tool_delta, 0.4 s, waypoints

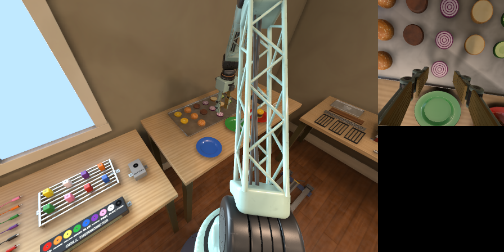R 245 691 913, 1 100 0, 82 -1 57, 67. Camera 765, 0 69 72, 100 0 0

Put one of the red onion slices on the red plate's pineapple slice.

R504496535501501500500
